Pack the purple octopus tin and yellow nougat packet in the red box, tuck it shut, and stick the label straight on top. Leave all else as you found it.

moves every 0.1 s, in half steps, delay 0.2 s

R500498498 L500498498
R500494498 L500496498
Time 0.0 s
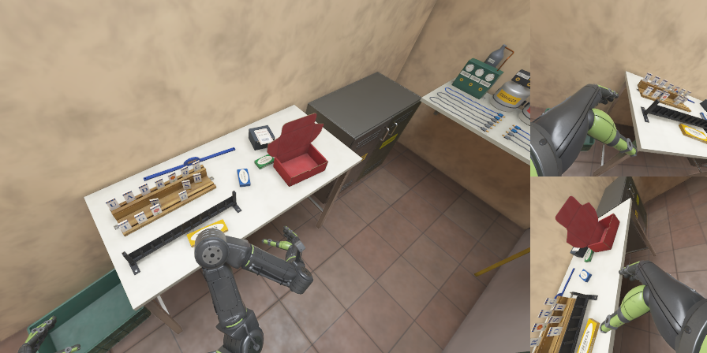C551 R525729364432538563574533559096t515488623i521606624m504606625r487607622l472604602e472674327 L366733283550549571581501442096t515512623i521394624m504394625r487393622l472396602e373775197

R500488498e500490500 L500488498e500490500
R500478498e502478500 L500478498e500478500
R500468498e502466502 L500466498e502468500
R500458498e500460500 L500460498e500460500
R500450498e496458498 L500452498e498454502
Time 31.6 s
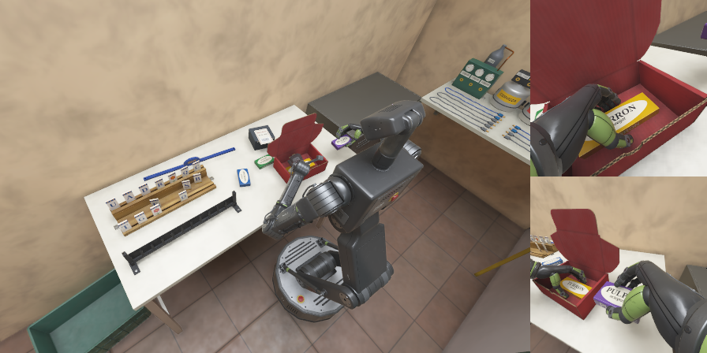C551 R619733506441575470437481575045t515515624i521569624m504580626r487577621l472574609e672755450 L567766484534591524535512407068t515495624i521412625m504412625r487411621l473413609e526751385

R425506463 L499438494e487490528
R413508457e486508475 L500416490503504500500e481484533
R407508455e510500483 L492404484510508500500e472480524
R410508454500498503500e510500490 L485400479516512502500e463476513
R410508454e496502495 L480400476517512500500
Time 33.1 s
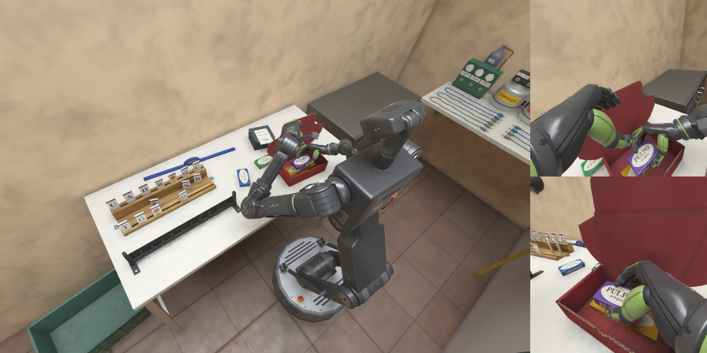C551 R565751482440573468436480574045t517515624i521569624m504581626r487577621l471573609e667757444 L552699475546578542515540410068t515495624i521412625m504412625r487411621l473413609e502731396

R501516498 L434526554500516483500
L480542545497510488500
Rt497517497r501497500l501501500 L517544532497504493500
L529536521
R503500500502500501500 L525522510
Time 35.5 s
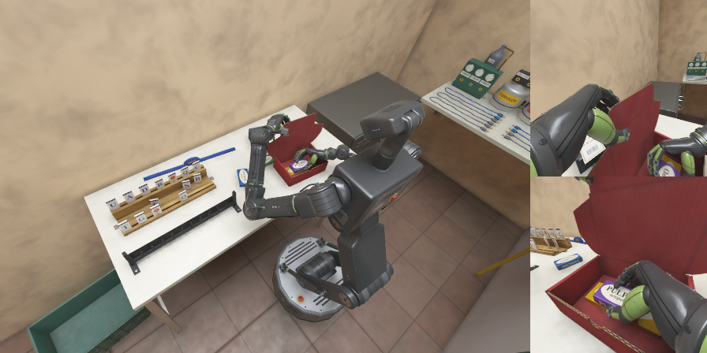C551 R565758483439573468436479574041t517517624i521565623m504581626r488577622l472573609e669757442 L540706492562569536496549413041t515481624i521426625m504424625r487426622l473424609e506734397

L503498500525524513500t500497500i500502500m500502500
Rt495525495i500501500m501483496l500499500 L506498492527516517500t500503500i500499500m500501500
Rt495524495 L509498484530508519500
Rt495523495 L512500479530502519500t499506501i500497500
L514502478530500519500t499504501i500497501
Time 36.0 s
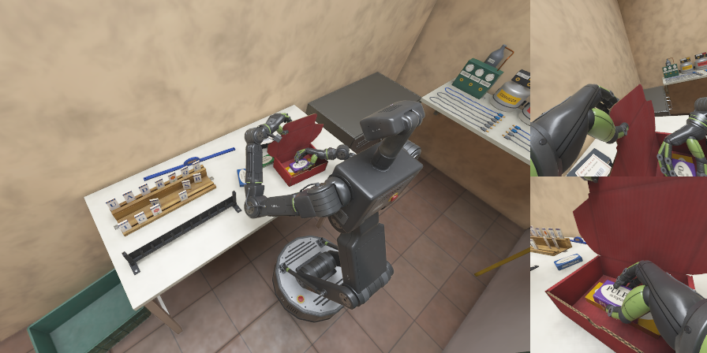C551 R565758483439573468436479574041t517516624i521564624m504581626r487577622l473573609e669757442 L541706492561569539471565430030t516474624i521430625m504429625r487427622l473425609e507734399

L512502479532500521500
L511502481533500519500t498502500
Rt494524495l501499500 L513504482532500518500
L513506482532500521500i501501500
L513508482532500521500t496501500
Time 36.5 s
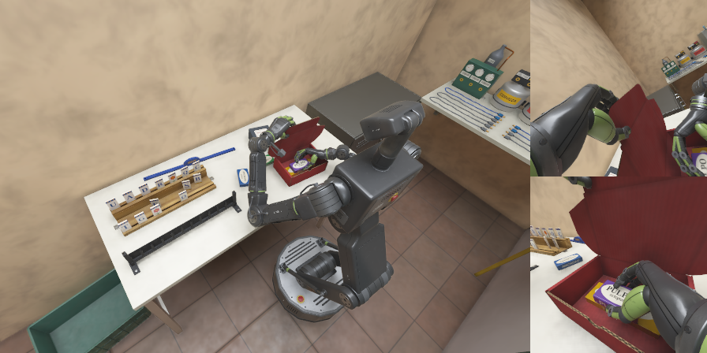C551 R565758483440573468436480574041t517516624i521564623m504581626r487577622l472573609e669757442 L543706487549564559457576452038t517480625i520426626m504428625r487427622l473425609e511741392

L512510484533500519500t495501500
L511510485532500521500t494501500i501503499
L511512485532500521500t493501500
L511512485532502521500i502504499
L509514487532502521500t493501500
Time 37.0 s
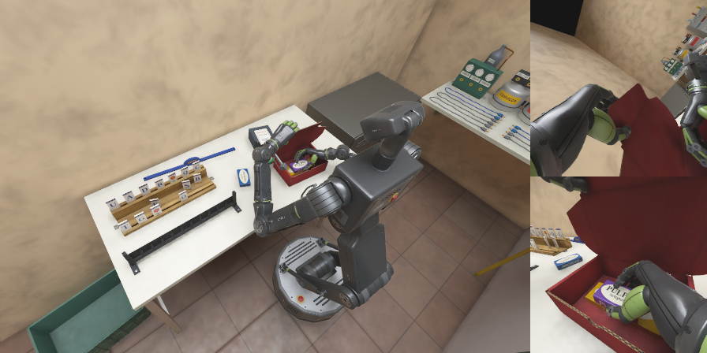C551 R565758483440573468436480574041t517517625i521565624m504581626r487577622l473573609e669757442 L546707482536550579442578478038t518479624i520426626m504428625r487427622l473425609e519748383

L508516489532500521500t493501500i502504500
L508516489534500522500t493501500
L507516490534500522500
L506516492532500521500
Rt493524494i499501500r501494499 L507516490531500522500
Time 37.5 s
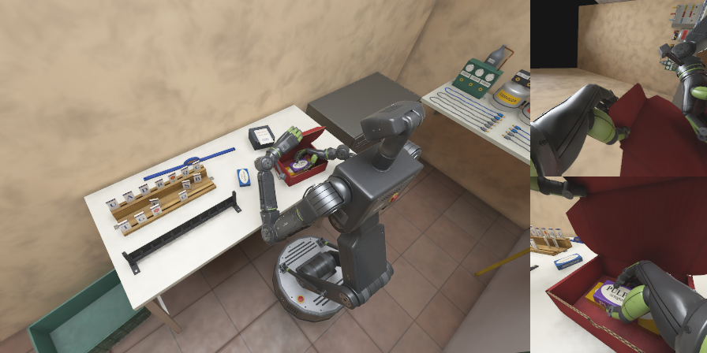C551 R565758483440573468436480574041t517517625i521565624m504581626r487577622l473573609e669757442 L548710479530531590429571499037t515479625i521427625m504428625r487427622l473425609e527752379

L507516490531500522500
L506518492534500522500t495500499i500503499
L504518495534500522500
L504516495532500521500i500503500e507502493
Rt493525494i500499500m502482496 L502516494532500521500t496500499e497500490
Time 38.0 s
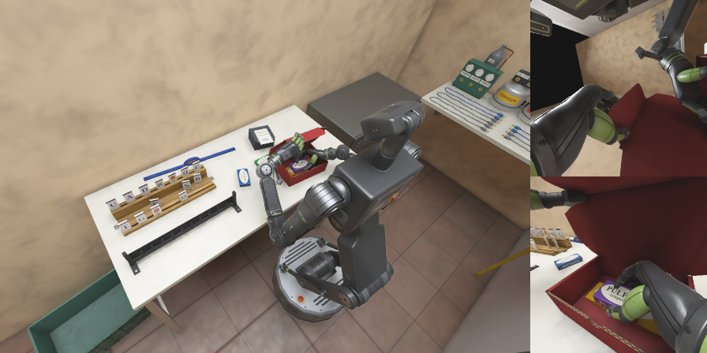C551 R565758483439573468436480574042t516517624i521565623m504581626r488577622l473574609e669757442 L550713477526507596418554518037t514479625i521428625m504428625r487427622l473425609e536756376

L497514493526500519500t497500499
L493508490518500513500
L480496483501500498500t497500500
L467486474483500485500t497500500e496498482
L457478464474500481500t498499500
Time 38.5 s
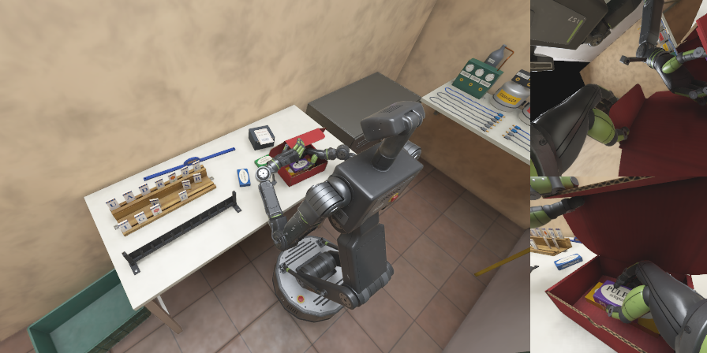C551 R565758483439573468436480574042t517517624i521565624m504581626r488577622l473574609e669757442 L550716475527487595411534530037t514479624i521427626m504428625r487427622l473425609e538757375

L449476458476500482500t498499500
L444476452484500488500
L443480449490500493500
L448490455500500500500t502500500i500503499
L460496466506500505500i500500499
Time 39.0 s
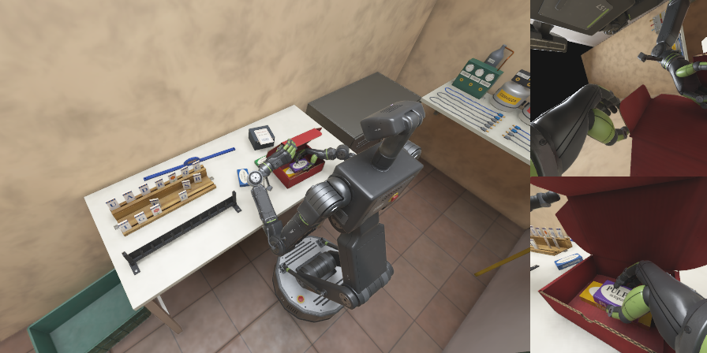C551 R565758483440573468436480574042t516517624i521565623m504581626r488577622l473574609e669757442 L536712464526501597417552522035t512478624i521429626m504428625r487427622l473425609e531754366

L477498484i500498500
L494498495502500501500i500497500
Ri500501500 Lt501500500
Li500499500
hold
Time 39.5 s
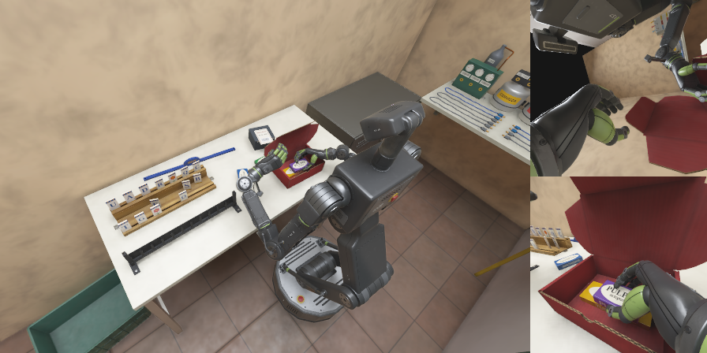C551 R565758483440573468436480574042t516517624i521565623m504581626r488577622l473574609e669757442 L529711458526499596416550523036t515478624i521428625m504428625r487427622l473425609e530753364

hold
L502500504
hold
Rt493526493i499499500m501482495
L502498501
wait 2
Rt496514498m500491498r501497499l500499500 L496500505494504508500t500513500i500487500m500487500r500488500l500488500
R503502502t500500501i500501500m500499500r500500501l501500500 L491500509488510516500t500514500i500486500m500486500r500487500l500489500
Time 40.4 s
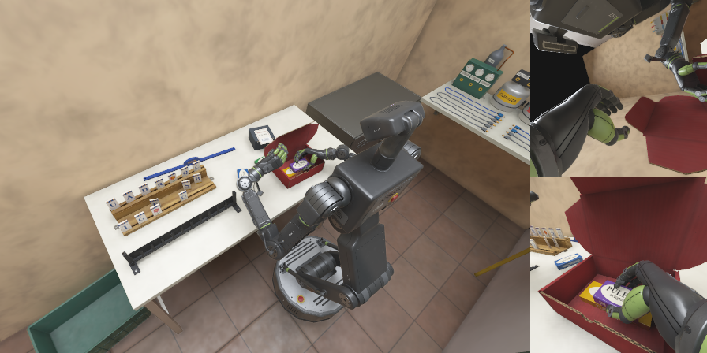C551 R565758483440573468436480574042t516516624i521565623m504581626r488577622l473574609e669757442 L529711459526499596416550523036t515478624i521428625m504428625r487427622l473425609e530753364

R502500501t500498500i500502500m500502500r500502500l500502500 L489500512485514521500
R502496501t500496500i500505500m501504500r500504500l500504500 L488500513482516524500t500505500m500496500r500495500l500497500
R502484501t499491499i500517501m500509499r500507500l500513500 L486498512481516526500l500498500
R503470500t498492500i500518502m500509500r500508500l500512500 L487498511480516528500
R508454499503494502500t499495500m500503500r500505500 L489500512480516528500e437450529
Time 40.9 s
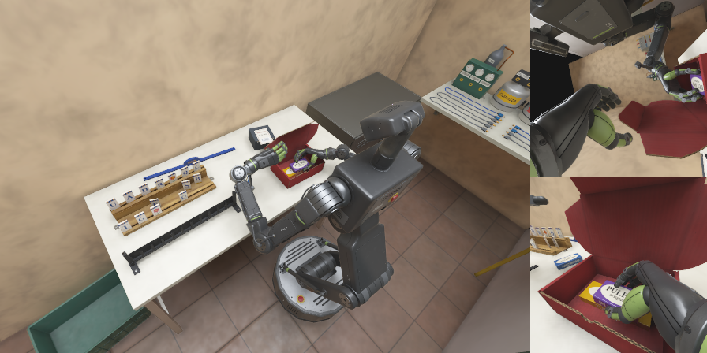C551 R565757483440573468436480574052t517512625i521571624m505586626r488582622l473579610e668757442 L526712462537519591411536528063t515492624i521414625m504414625r487414622l472412609e514745370

R513444499508488503500t499499500m500496500 L489500512481516526500
R516456505515480503500t500501500i500502500l500501500 L488500513481516526500
R519474508520474507500 L489500515481516526500
R521484512521472508500 L491498513481516526500
R521486512521470508500l500501500 L491498513481516526500
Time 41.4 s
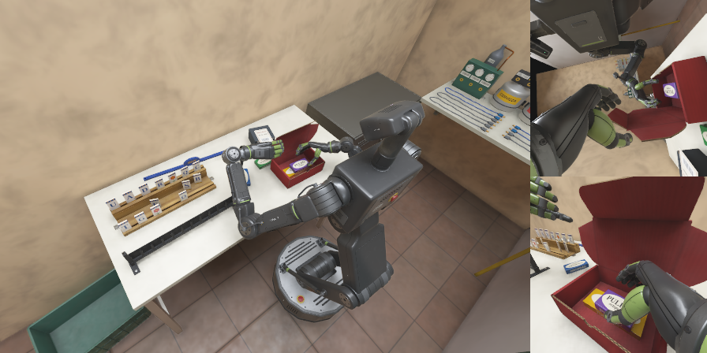C551 R567747483442575468429473564064t515507624i521585625m504587625r488587622l473588609e670756450 L522714464542542580409521536063t515492624i521414625m504414625r487414622l473412609e502735377

R519484511523470506500l500500499 L491498513481516526500
R521484512523472506500 L491500513481518526500e473446544
R521482512521472508500e517478535 L491500513481516526500e470440538
R521482512521472508500l500501500 L489500512481516526500e476438537
R521482512521470508500l500501500 L491500513481516526500e482440542
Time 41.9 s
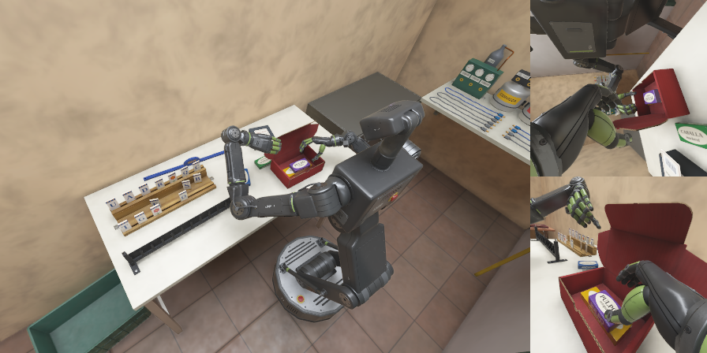C551 R573743487446578468417457535064t515507624i521585625m504586625r488587622l473586610e680748463 L519715468540566564413506549063t515492624i521414625m504414625r487414622l473412609e493721390

R521482515521470508500 L492500511481516526500e488444541
R521482515523472506500l499502499 L493500510485512521500e491450533
R521480515523472506500 L494498508488510516500e494458523
R520480517521470508500 L498498503493506510500e497474515
R522482518521470508500
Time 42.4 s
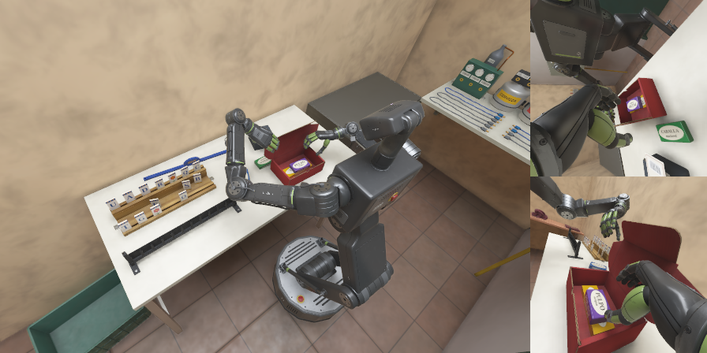C551 R579738492450581471415447498064t515507624i521585625m504586625r488587622l473585610e682742474 L515717471531584545421496561063t515492624i521414625m504414625r487414622l473412609e488703401

R522482518523472506500l500501500
R520482520523472506500
R519480521521470508500
R519480521521470508500l500502499
R518482520523472506500l500502499
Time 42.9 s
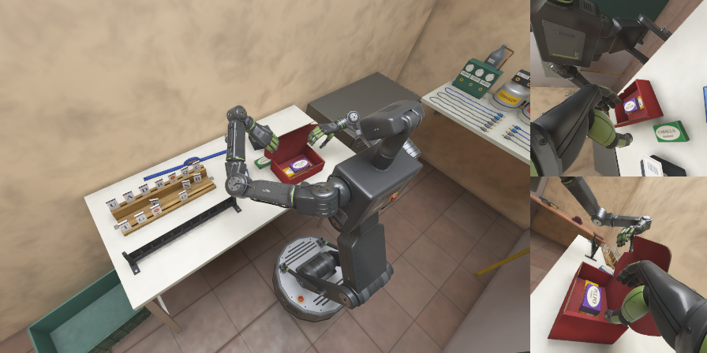C551 R584734498452584474423445467064t515507624i521585625m504586625r488587622l473585610e679739480 L515717471530585544421496562063t515492624i521414625m504414625r487414622l473412609e488702401

R518482520523472506500
R515482521521470508500l500501500
R514482522521470508500l500501500
R512480521523470506500
R510482520521472505500l499502499
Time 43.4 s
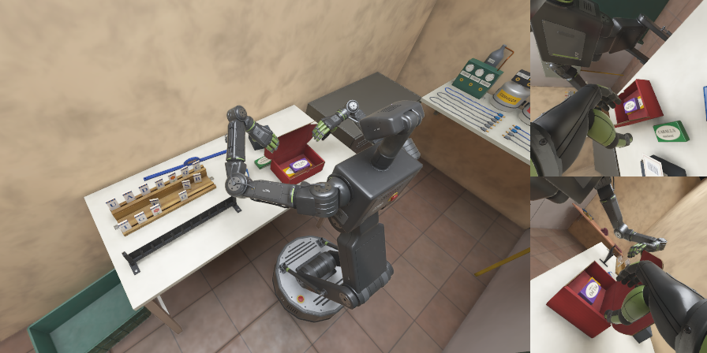C551 R588729504452585478441450436064t515507624i521585625m504586625r488587622l474584611e674733489 L515717471530585544421496562063t515492624i521414625m504414625r487414622l473412609e488702401

R509482521521472505500
R508482520523470506500e479466532
R506482519521470508500l500501500e491454533
R504484518521472508500l500501500e498448533
R503484517523472506500e497448532
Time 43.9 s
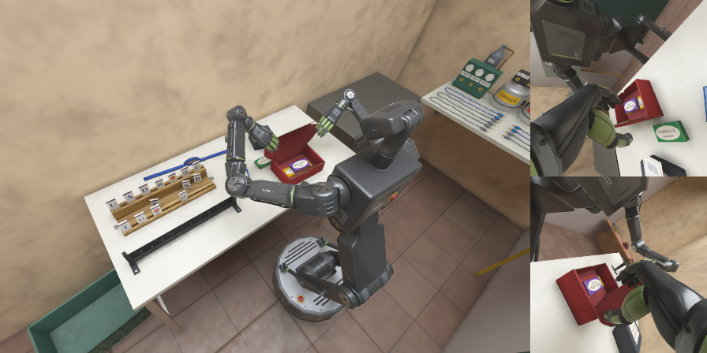C551 R591725511453586482465463414064t515507624i521585625m504586625r488587622l474583611e667726497 L515717471530585544421496562063t515492624i521414625m504414625r487414622l473412609e488702401

R502484514523472506500l500502499e493450530
R499484514523470506500e490450527
R498484513520472507500e490450525
R496484512520472507500l499502499e489450522
R496484512521470508500e486452519
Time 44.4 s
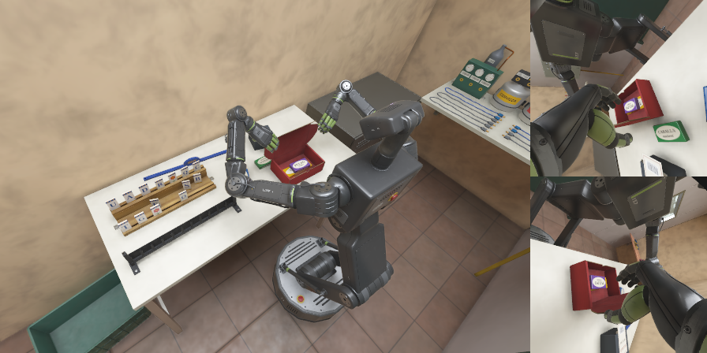C551 R591721516451586487493481402064t515507624i521585625m504586625r488587622l474582611e667712505 L515717471530585544421496562063t515492624i521414625m504414625r487414622l473412609e488702401

R496486512521470508500l499505499e484452518
R495486511520472507500l499505499e484454515
R496486509515476506500e485464511
R498490506511480505500l499504499e487474508
R499494502508488503500l499504499e495482504
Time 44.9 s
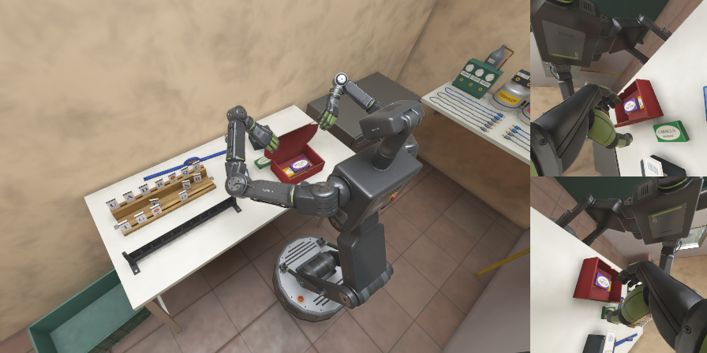C551 R590717520449585489521500402064t515507624i521585625m504586625r488587622l473585610e664699511 L515717471530585544421496562063t515492624i521414625m504414625r487414622l473412609e488702401

hold
hold
hold
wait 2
R503498500 L499498494
hold
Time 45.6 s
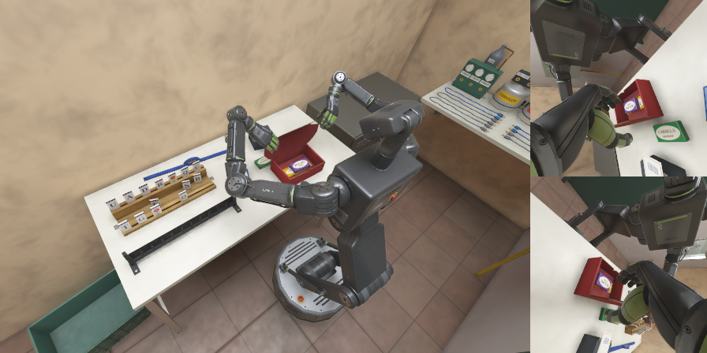C551 R589716521448585489528505404064t515507624i521585625m504586625r488587622l472590609e663695512 L515717471530585544421496562063t515492624i521414625m504414625r487414622l473412609e488702401

hold
hold
R497506498t500505500i500495500m500495500r500496499l500496500 L504506501502500501500t500494500i500506500m500505500r500505500l500504500
R494516498e496498502 L506516505502502501500e500498500
R491522499i500495500m500495500r500495500l500496500e496494502 L510522507m500505500r500505500l500504500e497492500
R488522499t499504500i500495500m500495500r500495500l500496500e492500501 L509522509t500496500i500505500m500505500r500505500l500503500e497490500
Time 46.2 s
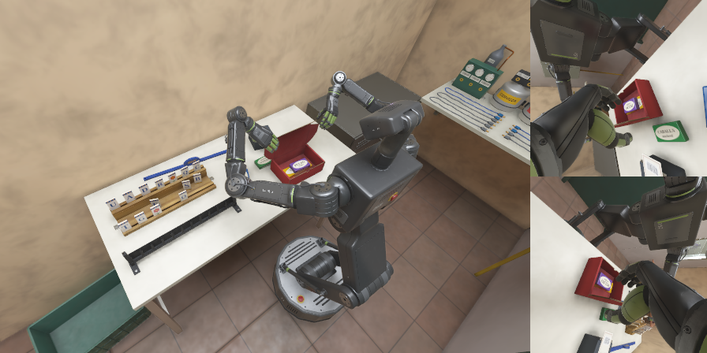C551 R589718521448585489528504404059t516509625i521583625m504584625r488585622l472587610e662695512 L515718471530585544421495562058t515490624i521417625m504417625r487416622l473415610e488703401

R485524497t499504500i500495500m500495500r500495500l500495500e487508501 L509522511t500496500i500505500m500505500r500505500l500504500e499490502
R485524494i500495500m500495500r500495500 L509520511t500496500m500505500r500505500e501496506
R489518495t500504500i500495500m500495500r500495500l500496500 L507516507t500496500i500504500m500505500r500505500l500503500
R492512494t500504500i500495500m500495500r500495500l500496500 L506512505t500496500i500504500m500505500r500505500l500503500
R494510495t500504500i500495500m500495500r500495500l500495500 L506508502t500496500i500504500m500505500r500505500l500503500
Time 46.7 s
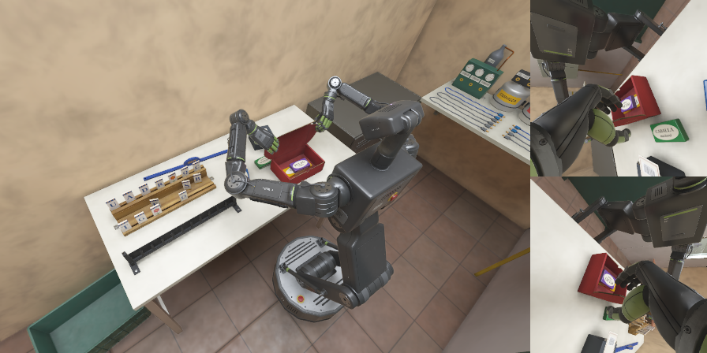C551 R585725521448585489528504404046t515515624i521576625m504576625r488577621l472580609e661696512 L517725474530585544422495562044t515483624i521424625m504424625r487423622l473420610e488701401

R495508496t500504500i500495500m500495500r500495500l500496500 L504506501t500496500i500504500m500505500r500505500l500503500
Rt500505500i500495500m500495500r500495500l500495500 L503504500t500496500i500504500m500505500r500505500l500503500
R500500497t500505500i500495500m500495500r500495500l500495500 Lt500496500i500504500m500505500r500505500l500504500
Rt500505500i500495500m499495500r500495500l500495500 Lt500496500i500504500m500505500r500505500
Rt500505500i500495500m499495500r500495500l500495500 Lt500496500i500504500m500505500r500505500l500504500
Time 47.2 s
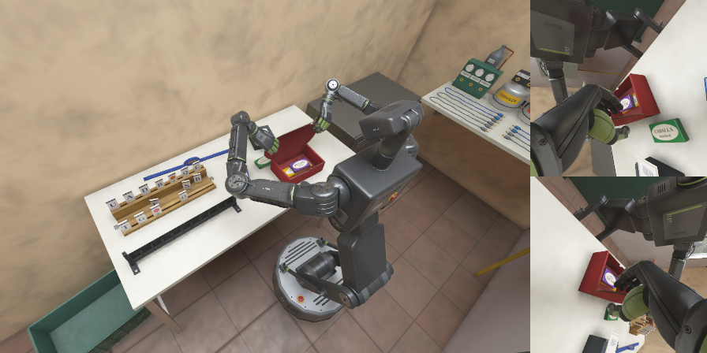C551 R584727520448585489528504404032t515521625i521568625m505569626r488570621l472574609e660697512 L518727475530585544422495562032t515478624i521430625m504432625r487431622l473425610e488702402

Rt500505500i500495500m500495500r500495500l500495500 Lt500496500i500504500m500505500r500506500l500504500
Rt500505500i500495500m500494500r500495500l500495500 Lt500496500i500504500m500505500r500506500l500504500
Rt500505500i500495500m500494500r500495500l500495500 Lt500496500i500504500m500505500r500506500l500505500
Rt500505500i500495500m500494500r500495500l500494500 Lt500495500i500504500m500505500r500506500l500505500
Rt500505500i500495500m500494500r500495500l500494500 Lt500495500i500504500m500505500r500506500l500506500
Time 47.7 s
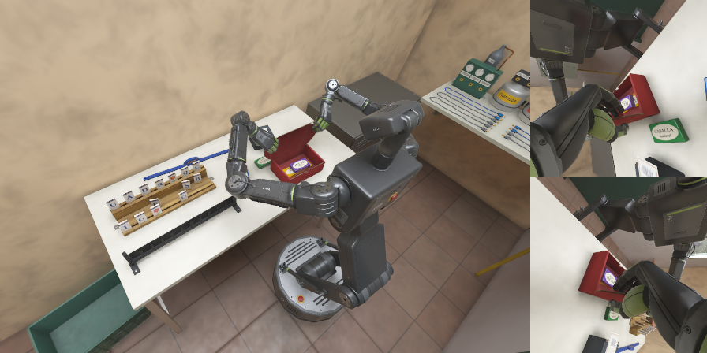C551 R584727520448585489528504404017t515528625i521560625m504561626r488562622l472566609e660697512 L518727475530585544422495562019t515472624i521436625m504439625r487440622l472431610e488702402

Rt500505500i500495500m500494500r500495500l500494500 Lt500495500i500504500m500505500r500506500l500506500
Rt500506500i500495500m500494500r500495500l500494500 Lt500495500i500504500m500505500r500506499l500506500
Rt500506500i500495500r500495500l501494500 Lt499500500i500504500m500505500r500501499l500506500
Rt500506498i500498499m500498498r500492500l501492500 Li500504501l500506500
Rt501514495i500494497m501496497r500498499 Li500504500l500506500
